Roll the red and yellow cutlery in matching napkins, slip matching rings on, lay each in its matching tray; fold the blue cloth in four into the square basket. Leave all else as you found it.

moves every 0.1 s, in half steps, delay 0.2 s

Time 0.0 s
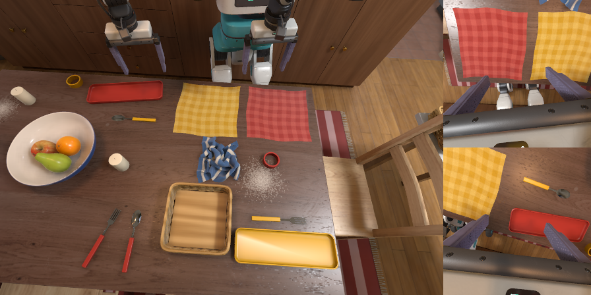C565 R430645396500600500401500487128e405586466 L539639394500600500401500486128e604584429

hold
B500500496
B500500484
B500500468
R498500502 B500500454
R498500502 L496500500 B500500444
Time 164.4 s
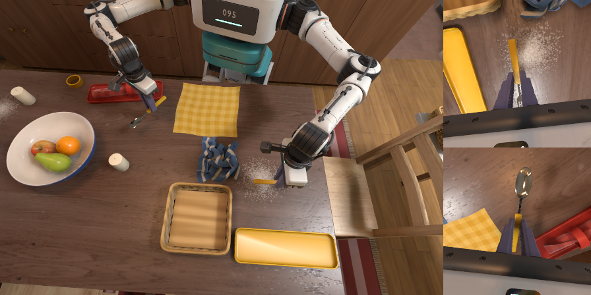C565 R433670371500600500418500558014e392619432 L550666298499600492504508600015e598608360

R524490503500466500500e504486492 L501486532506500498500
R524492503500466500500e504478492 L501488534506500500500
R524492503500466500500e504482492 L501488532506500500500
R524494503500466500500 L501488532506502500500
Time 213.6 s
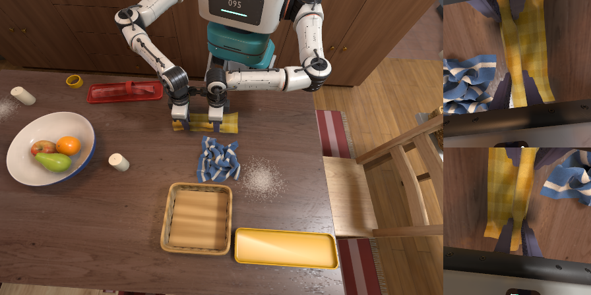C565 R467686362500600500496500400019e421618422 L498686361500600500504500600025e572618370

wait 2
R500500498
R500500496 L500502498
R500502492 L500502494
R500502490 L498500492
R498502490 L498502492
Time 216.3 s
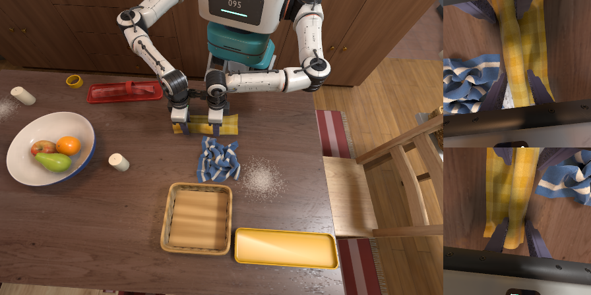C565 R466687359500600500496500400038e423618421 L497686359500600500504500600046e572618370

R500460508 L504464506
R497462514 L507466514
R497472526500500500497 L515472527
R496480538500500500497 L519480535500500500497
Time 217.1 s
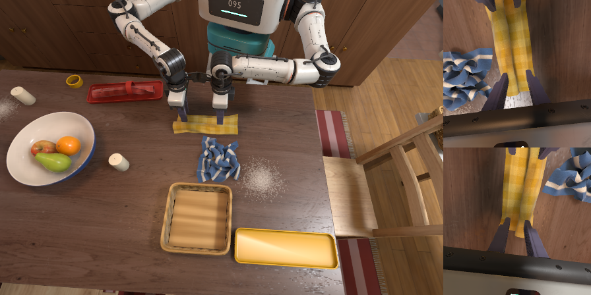C565 R466674367500600499496499400032e417612425 L502674366500600499504501600040e577613370

R498500508500500500497
R500500502502500500497 L502500502500500500497
hold
L500500498500500500497
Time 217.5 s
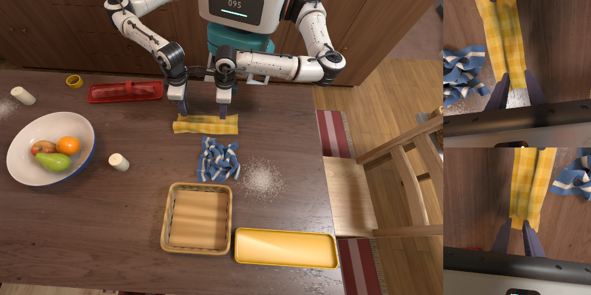C565 R465673371500600499496499400026e414611427 L504673370500600500504500600034e579612370

hold
R500500502 L500500502500500500497
R502500506 L502500506 B503500500
R504500510 L504500510 B506500500
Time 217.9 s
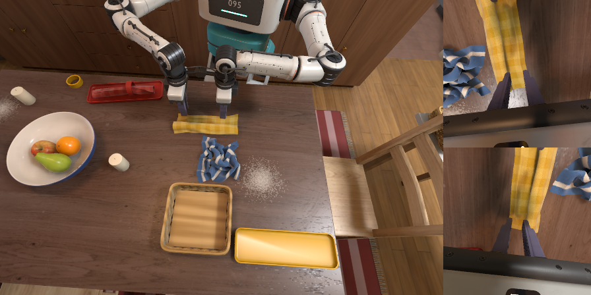C565 R465673371500600500495500400024e415611427 L504673370500600500504500600028e579612370

R505502514 L505500514 B508500500
R507500520 L507500520 B510500500
R509498524 L507500524 B513500500
R509500524500500498500 L507500524500500498497 B514500500
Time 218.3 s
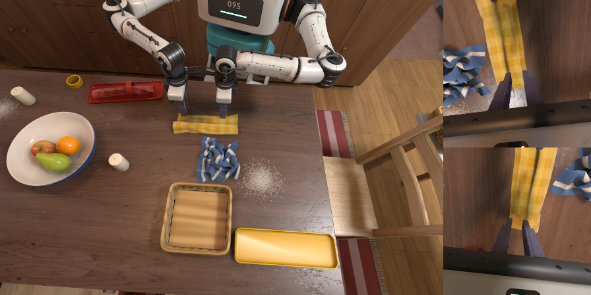C565 R465673372500600500495500400024e413612425 L504673370499600500504500600025e579612368

R507502524 L509500524 B514500500
R509500524 L509500524 B513500500
R509500522 L509500522 B512500500
R505500518 L507500518 B510500500
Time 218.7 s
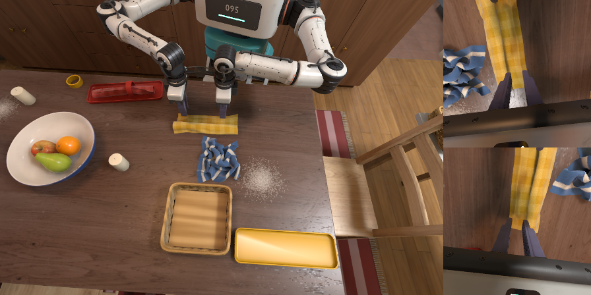C565 R465673371500600500496500400024e409612422 L504673370500600500504500600025e578612362

R503500514 L503500514 B507500500
R504500508 L502500510 B504500500
L502500504
hold
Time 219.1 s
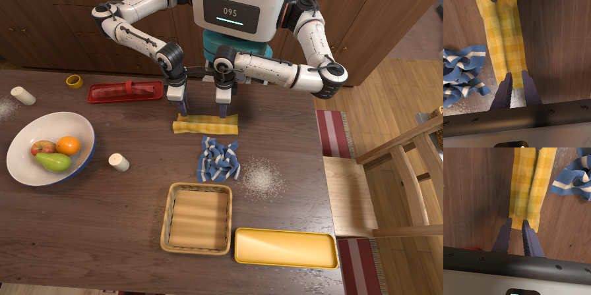C565 R465673371500600500495500400024e406612418 L504673369500600500504500600022e577612358

hold
L500500500
R500500500
hold
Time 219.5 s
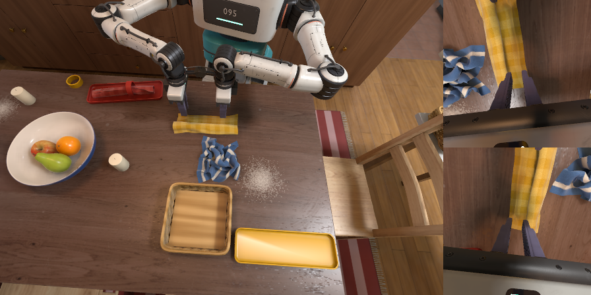C565 R465673371500600500496500400024e406612418 L504673370500600500504500600022e577612358

hold
R500504500 L500504502
R498508502500500500497 L500508504
R498516506 L498516508
R498522508 L498522510500500500497
R498528506 L500528512
R498530506500500500497 L498530510
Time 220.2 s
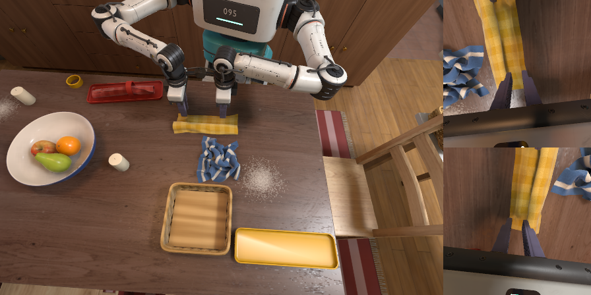C565 R465675372500600500496500400024e406613418 L504675371500600500504500600022e577613358

R498528506 L498528508
R498526504 L500526506
R500524500 L500524502
R500522500 L500522500
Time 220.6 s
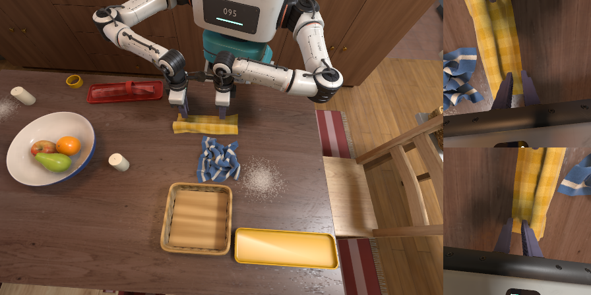C565 R464682373500600500496500400020e405617419 L503681373500600500504500600019e576617358

R500520500 L500520500
R500518500 L500516500
R500512500 L500510500
R500506500 L500506500
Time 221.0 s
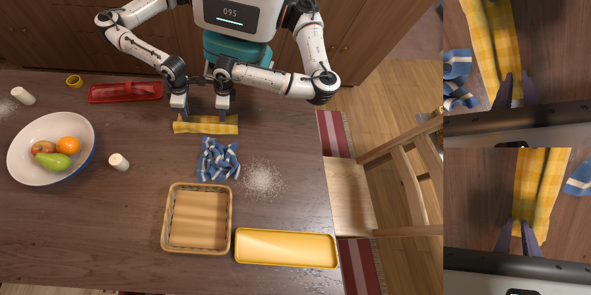C565 R464687374500600500496500400020e405619420 L503687373500600500504500600019e576620358

R500504500
L500502500
hold
hold
R500502500500500500495 L500502500500500500495
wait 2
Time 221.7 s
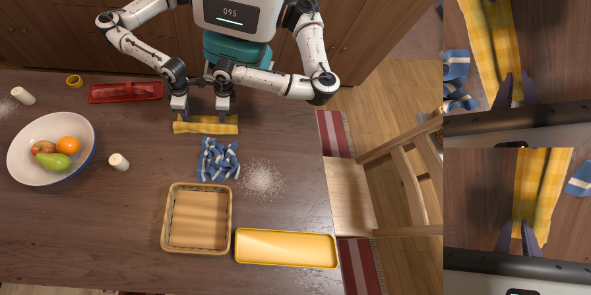C565 R464688373500600500496500400020e405620420 L503688373500600500504500600019e577620358

hold
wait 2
R500502498500500500497 L500502498502500500497
hold
R500502496500500500496 L500502496500500500497
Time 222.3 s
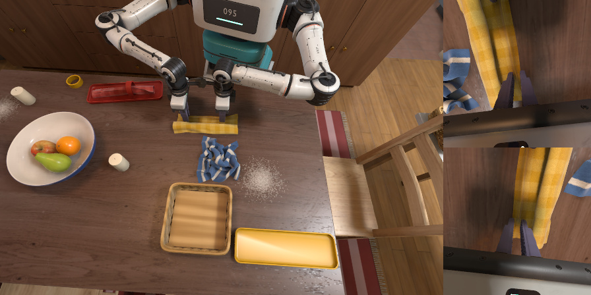C565 R464688374500600500496500400015e405620420 L503688373500600500504500600014e577620358

R498502496 L500502494
R498502496500500500497 L500502494500500500497
R500502494 L500502494
R500502494 L500502494
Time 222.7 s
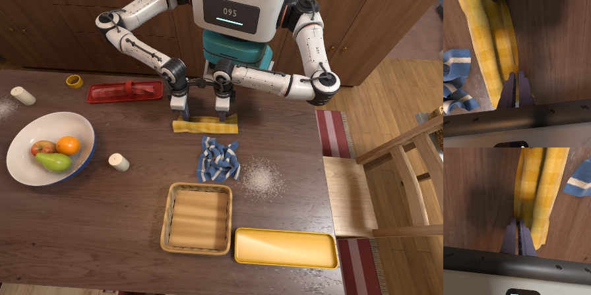C565 R464688373500600500496500400006e405620419 L503688373500600500504500600007e577620358

L500502494
R498502496 L500502494500500500497
hold
R500502496
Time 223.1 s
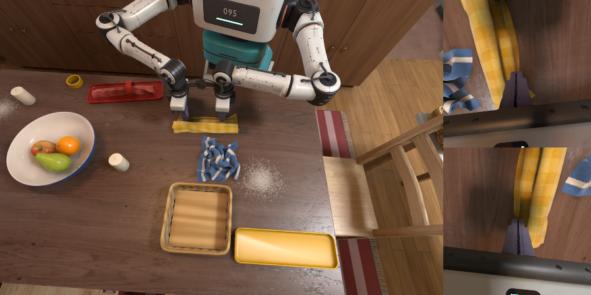C565 R464688372500600500496500400002e405620419 L503688372500600500504500600002e577620358

L500502498498500500504
hold
hold
hold
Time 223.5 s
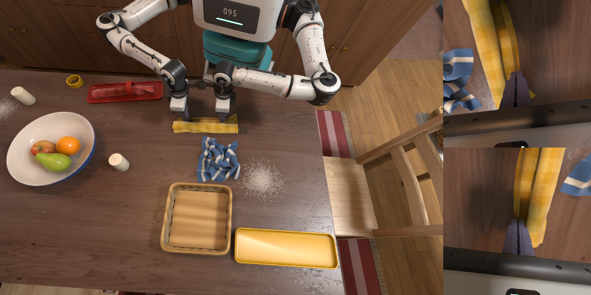C565 R464688371500600500496500400002e406620419 L503688371500600500505500600002e577620358

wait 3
R500500500 L500500498
R500496498 L500496498
R500490498 L498490498
R500484496 L498484496502500500500
R498480494504500500500 L500482494506500500500
R498480492508500500500 L500480492508498500500
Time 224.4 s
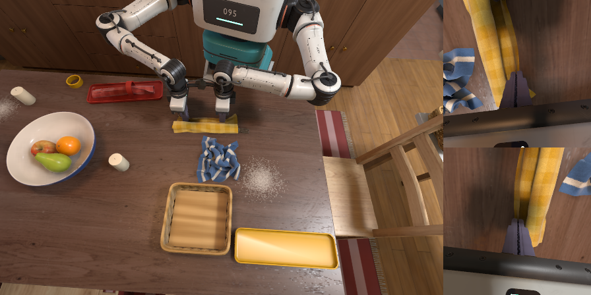C565 R464687371500600500496500400002e406620419 L503687371500600500505500600002e577620358

R500482488512498500500 L500482490512500498500
R501482486516500501500 L500484488514500499500
R499486486518500499500 L499488486516500499500
R499488484516500499500 L499488484516500499500
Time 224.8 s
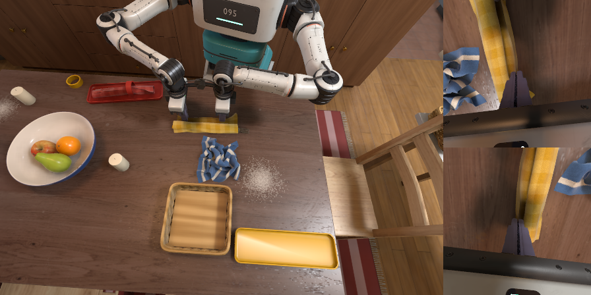C565 R464683369500600506496506400002e408618416 L503683369500600506504494600002e578619358

R499492482516500501500 L499490482516500501500
R501494482516500501500 L501494482516500501500
R501498482514500499500 L501498480516500499500
R499500480514500499500 L497500480514500499500
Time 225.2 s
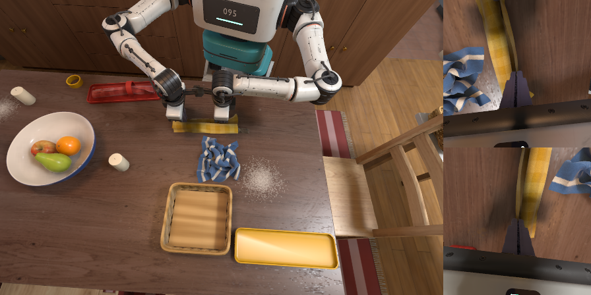C565 R464680366501598519496519402002e415617411 L503680366501598519504481598002e577619358

R499504480514500501500 L499504482514500501500
R499506482512500500500 L501506482512500500500
R499506484510500500500 L499506482510500500500
R499506484508500500500 L499506484508500498500e486498499
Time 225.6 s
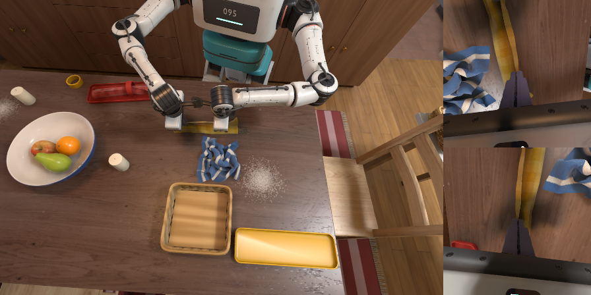C565 R464680361502595531496531405002e425617405 L503680361501595531504469595002e575621358

R500506488 L500506488
R500504494502500500500 L500502494502500500500
R498502498 L498500498
hold
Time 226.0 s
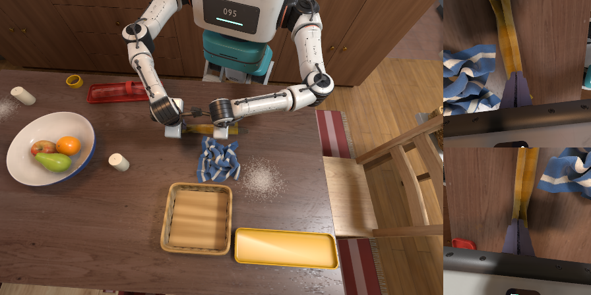C565 R464681358502593537496537407002e432618402 L503681358502593537504463593002e572621358

hold
hold
L500500498
L500502496500500500510
L500502496496500500507
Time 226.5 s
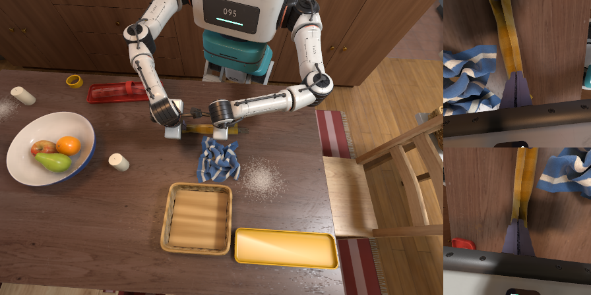C565 R463682358502593537496537407002e433618402 L502681358502593537504463593002e572621358

L500502494494500500512
L500502492492500500500
L500502490492500500507
L500502488488500502500
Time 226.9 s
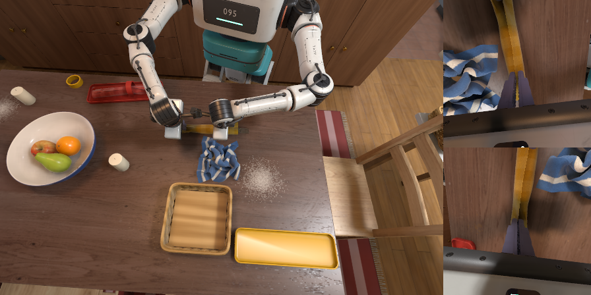C565 R463681358502593537496537407002e433618402 L502682357502594535504465594008e572621358

L499500486484500501500
L499498484478500501500
L501496484476500501500
L501486486476500501500
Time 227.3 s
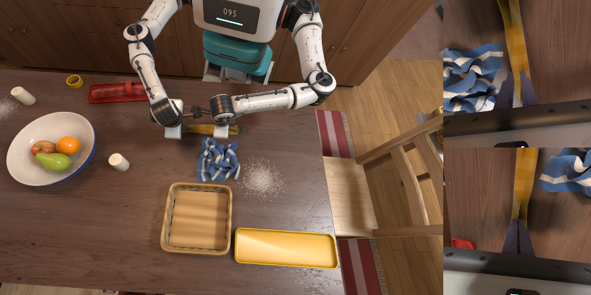C565 R463681358502593537496537407002e433618402 L502682354501597526504474596015e574620358

L500476490478500501500
L506472496482500501500
L518470501486500499496
L538478508492500500500
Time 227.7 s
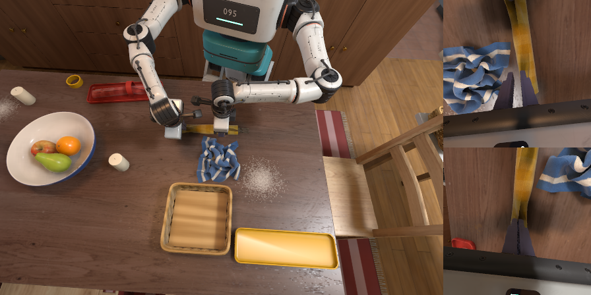C565 R463681358502593537496537407002e433618402 L502679351500600508505492600015e576616358

L554488512496500500495e554490506
L568498513e568492513
Re500498500 L573502515500500500497
L575502515
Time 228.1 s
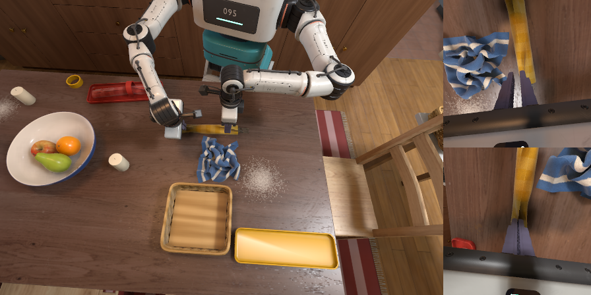C565 R463681358502593537496537407002e433617402 L510674352500600500504500600010e585613359

L573500515502500498497
L569508515502500498500
L562512512
L546522510
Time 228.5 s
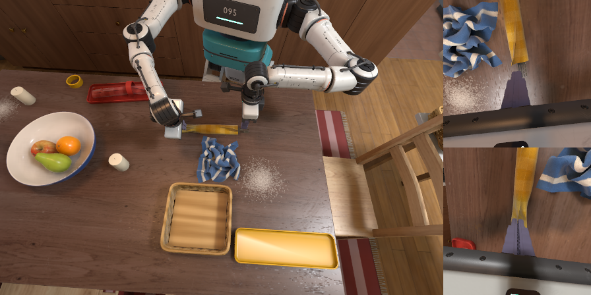C565 R463681358502593537496537407002e433617402 L527674356500600500504500600000e601613363

L532530505
L522534503
L516532503
L510522500
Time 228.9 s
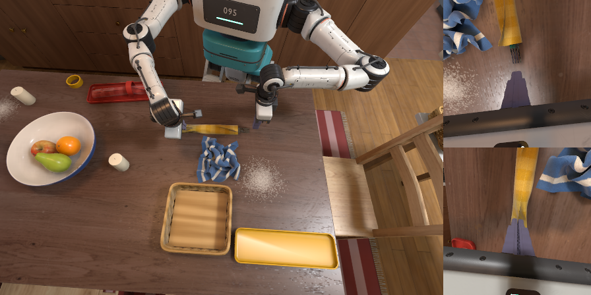C565 R463682358502593537496537407002e433617402 L537679358500600500504500600000e612615368

L506514500
hold
L502502500
L500500500
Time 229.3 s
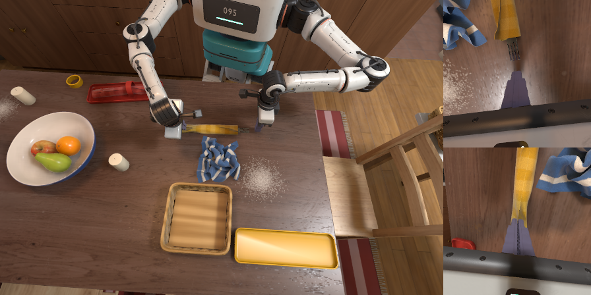C565 R463682358502593537496537407002e433617402 L540684358500600500504500600000e614617370

hold
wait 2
L498502500
L496504500
L492508500
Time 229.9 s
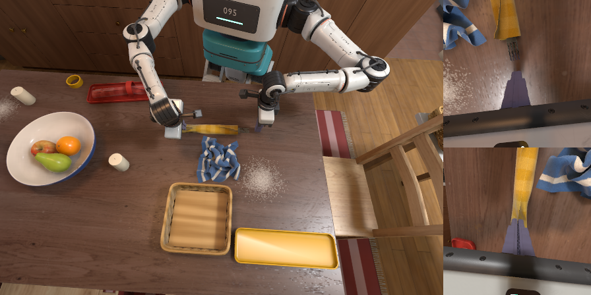C565 R463681358502593537496537407002e433617402 L540685358500600500504500600000e614617370

L486510497
L484510499
L484508499
L484506499
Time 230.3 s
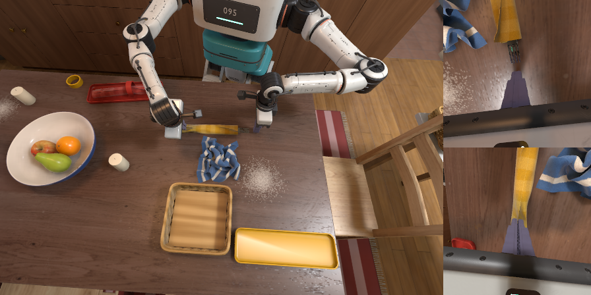C565 R463681358502593537496537407002e433617402 L538686358500600500504500600000e612618369

L484502499
L486500499
L486500499
L486500501
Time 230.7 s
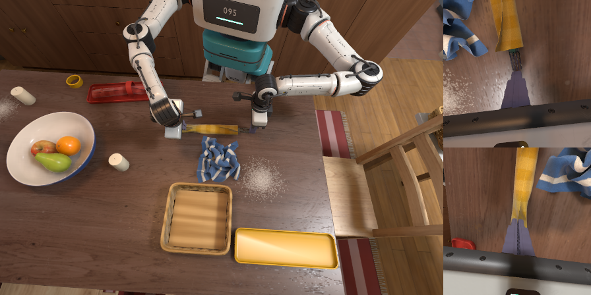C565 R463682358502593537496537407002e433617402 L534687358500600500504500600000e609619367

L486500501
L486500501
L484500501
L484500499
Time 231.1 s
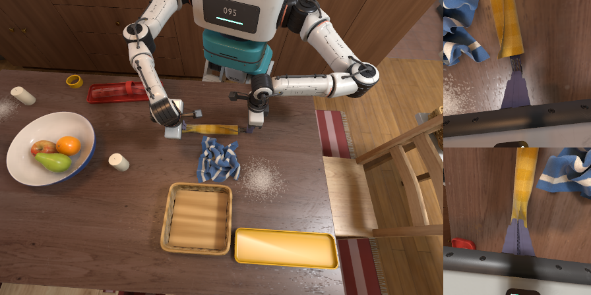C565 R463681358502593537496537407002e433617402 L531687358500600500504500600000e606619365

L486500499
L486500501
L488500502
L492502500
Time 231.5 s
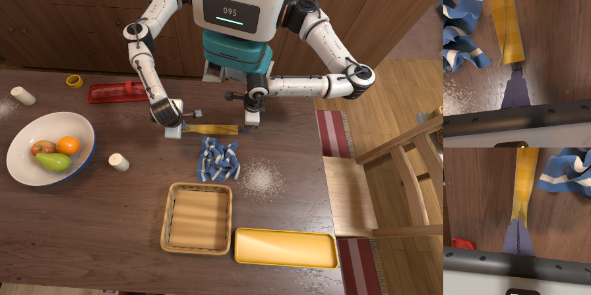C565 R463682358502593537496537407002e433617402 L528687358500600500504500600000e603619364

L496502500
L498502500
hold
hold
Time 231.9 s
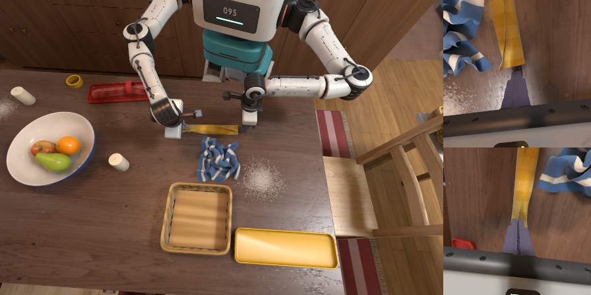C565 R463681358502593537496537407002e433617402 L526687358500600500504500600000e601619363

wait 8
L498502500
L496502500
L494502500
L490502500
L488502502
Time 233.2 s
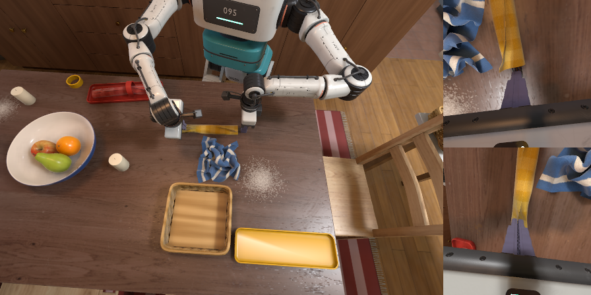C565 R463681358502593537496537407002e433617402 L526687358500600500504500600000e601620363

L488502502
L488502500
L490502500
L494502502
